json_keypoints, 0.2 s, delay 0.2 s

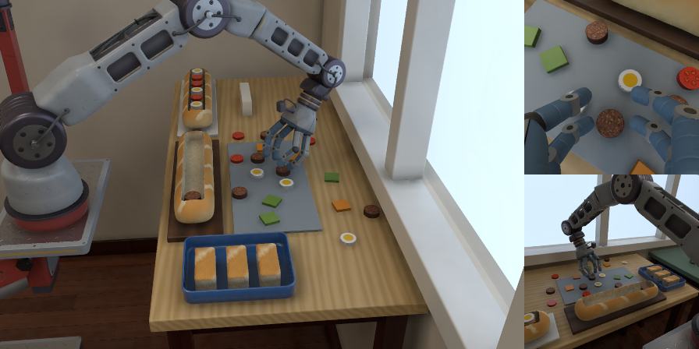R 805 177 56, -49 -29 -82, -50 86 0, 41, tips 18 -29 146, 18 28 146, -18 28 146, -18 -28 146. Base. Camera 651 -1032 779, 8 84 -54, 100 -9 0
{"arm": {"points": [863.8, 211.8, 154.5, 820.3, 151.1, 55.7, 789.6, 203.8, 55.7], "thumb": [18.4, -28.5, 146.1], "index": [18.4, 28.4, 146.5], "middle": [-18.4, 28.5, 146.2], "ring": [-18.4, -28.5, 146.3]}, "base": [0.0, 0.0, 0.000]}

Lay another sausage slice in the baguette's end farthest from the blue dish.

{"arm": {"points": [864.0, 210.2, 148.4, 821.0, 148.8, 49.5, 789.2, 203.5, 49.5], "thumb": [18.4, -30.5, 146.1], "index": [18.4, 30.4, 146.5], "middle": [-18.4, 30.5, 146.2], "ring": [-18.4, -30.5, 146.3]}}
